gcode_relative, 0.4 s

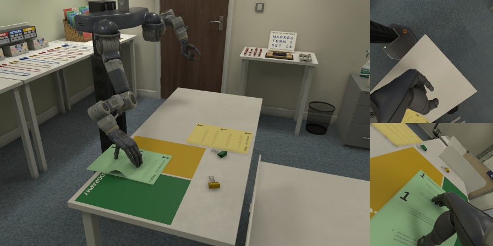R 425 -556 774, 2 -6 -100, 99 12 1, 96, tips 16 -8 123, 21 106 124, 4 106 125, -12 107 122, -28 104 102. L 358 296 1021, 90 7 -44, 43 3 90, 10, tips 15 -29 125, 15 -64 125, 7 -44 75, -10 -40 66, -21 -39 59. Base. Camera 1094 -1402 1490, -39 80 -45, 90 44 3

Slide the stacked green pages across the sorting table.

T1 G91 G1 X2.4 Y-11.4 Z0.3
T1 M100 (middle) 0.6 1.0 -0.4
T2 G91 G1 X-0.1 Y0.3 Z0.0 A0.0 B0.0 C0.0 S10.3
